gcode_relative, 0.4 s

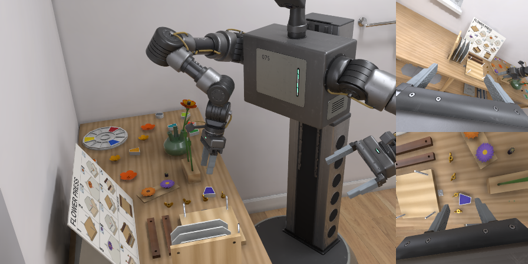R 418 -83 115, 29 -3 -96, -42 -90 -10, 59. L 394 419 296, 74 -51 -44, -45 -86 24, 110. Base. Camera 1270 925 962, -56 -68 -47, -75 66 -6

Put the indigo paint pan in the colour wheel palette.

T1 G91 G1 X-0.3 Y3.0 Z-50.8 A-1.3 B-4.5 C-12.4 S59.2
